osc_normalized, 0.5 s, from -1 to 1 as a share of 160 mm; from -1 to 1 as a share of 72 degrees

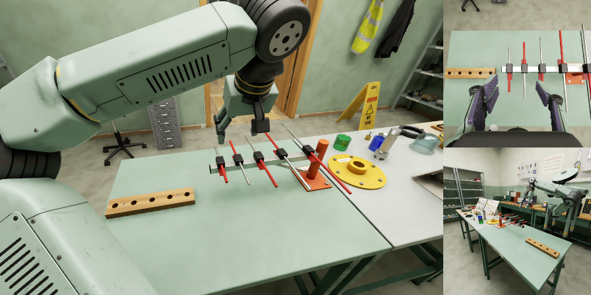R 619 -104 1065, 44 3 -90, 6 -100 0, 72. Base. Camera 243 -12 1295, 80 -11 -58, -14 -99 0

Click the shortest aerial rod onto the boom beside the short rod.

done
